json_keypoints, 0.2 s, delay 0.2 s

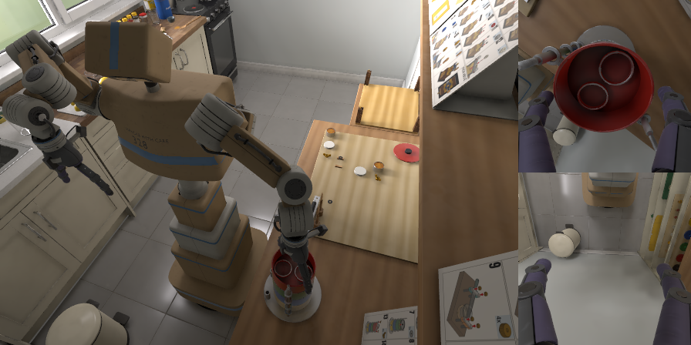R 345 -29 392, 0 0 -100, 0 100 0, 126, tips 0 -74 146, 0 74 147. L 306 533 205, 0 0 -100, 70 71 0, 126, tips 0 74 146, 0 -72 147. Base. Camera 641 613 957, -61 -28 -74, -34 94 -7
{"right": {"points": [345.4, -28.5, 512.1, 345.1, -102.0, 392.4, 345.0, 44.1, 391.8], "thumb": [0.0, -74.4, 146.1], "index": [0.0, 73.7, 146.7]}, "left": {"points": [306.7, 533.3, 325.3, 357.4, 585.5, 205.1, 255.1, 481.2, 205.4], "thumb": [0.0, 74.1, 146.1], "index": [0.0, -72.3, 146.9]}, "base": [0.0, 0.0, 0.000]}

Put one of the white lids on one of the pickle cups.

{"right": {"points": [344.7, -29.2, 512.3, 344.4, -102.7, 392.5, 344.3, 43.4, 392.0]}, "left": {"points": [306.1, 532.7, 387.4, 356.7, 585.0, 267.2, 254.4, 480.7, 267.6], "thumb": [0.0, 73.9, 146.0], "index": [0.0, -73.5, 147.5]}, "base": [0.1, 0.0, 0.000]}
